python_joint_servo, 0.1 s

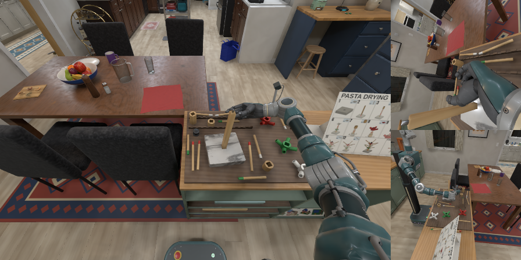R joints 49 37 -38 50 121 -77 20, 625 -171 193, -36 93 -9, 84 29 -45, 38, tips 15 11 125, 16 84 126, 6 43 74, -10 40 66, -21 39 60. Torso joints 751. Base. Head 0 50. Camera 131 -5 668, 64 0 -77, 0 -100 0
arm.servo_j([0.857, 0.651, -0.662, 0.872, 2.115, -1.340, 0.346])
arm.gripper.move(0.038)
arm.move_thumb(0.015, 0.011, 0.125)
arm.move_index(0.016, 0.084, 0.126)
arm.move_middle(0.006, 0.043, 0.074)
arm.move_ring(-0.010, 0.040, 0.066)
arm.move_little(-0.021, 0.039, 0.060)
torso.move(0.751)
base.move(0.000, 0.000, 0.000)
head.move(-0.001, 0.873)

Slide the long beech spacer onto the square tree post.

arm.servo_j([1.092, 0.569, -0.839, 0.719, 1.932, -1.458, 0.565])
arm.move_thumb(0.015, 0.012, 0.125)
arm.move_index(0.016, 0.083, 0.125)
arm.move_ring(-0.011, 0.040, 0.066)
arm.move_little(-0.021, 0.039, 0.059)
head.move(-0.003, 0.872)
